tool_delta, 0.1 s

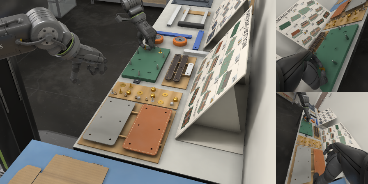R -132 457 659, 0 100 0, 81 0 59, 39, tips 12 4 96, 13 75 97, 5 37 62, -8 34 55, -18 33 50. L 21 644 1133, 0 100 0, -72 0 69, 3, tips 14 -28 90, 15 -50 91, 5 -37 56, -8 -35 50, -18 -33 46. Base. Camera 663, -1 61 79, 100 2 0

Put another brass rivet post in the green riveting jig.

R500500500500500500501t500500500i500500500m500500500r500500500l500500500 L500501506500500500497t500497499i500503498m500500500l500500500 B500500500
